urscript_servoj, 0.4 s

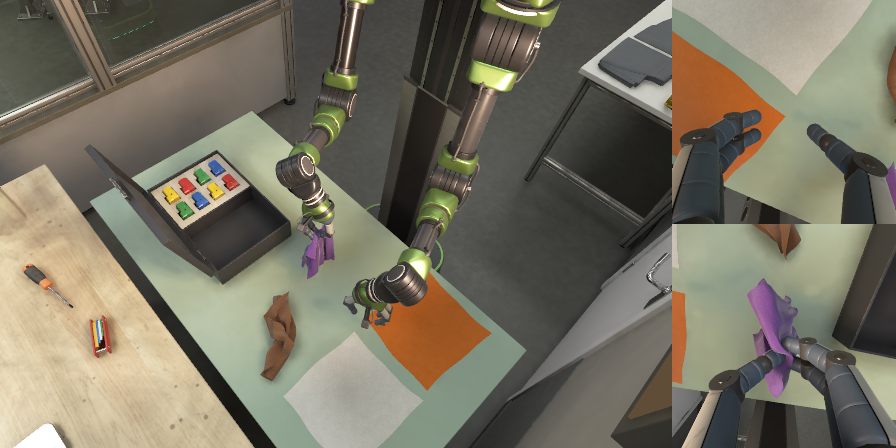R joints -29 17 90 37 -94 107, 497 83 1023, 6 -1 -100, 31 -95 3, 0, tips 0 -7 144, 12 6 145, -12 7 146. L joints 22 11 88 39 -92 102, 539 334 967, 0 0 -100, 50 -87 0, 50, tips 0 34 146, 12 -33 147, -12 -33 147. Torso joints 791. Base. Camera 932 592 2084, -39 -39 -83, -74 68 3
servoj([-0.5110, 0.2989, 1.5661, 0.6482, -1.6419, 1.8689]) # right
rq_move(255) # right
set_thumb([0.000, -0.007, 0.144]) # right
set_index([0.012, 0.006, 0.145]) # right
set_middle([-0.012, 0.007, 0.146]) # right
servoj([0.3886, 0.2007, 1.5361, 0.6864, -1.6096, 1.7796]) # left
rq_move(154) # left
set_thumb([0.000, 0.034, 0.146]) # left
set_index([0.012, -0.033, 0.147]) # left
set_middle([-0.012, -0.033, 0.147]) # left
set_torso([0.791])
set_base([0.000, 0.000, 0.0000])

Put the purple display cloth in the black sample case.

servoj([-0.3823, 0.3501, 1.4818, 0.6423, -1.5558, 1.9875]) # right
set_thumb([0.000, -0.006, 0.144]) # right
set_index([0.012, 0.005, 0.145]) # right
set_middle([-0.012, 0.006, 0.145]) # right
servoj([0.3886, 0.2001, 1.5373, 0.6863, -1.6101, 1.7800]) # left
rq_move(153) # left
set_base([0.000, 0.000, -0.0002])
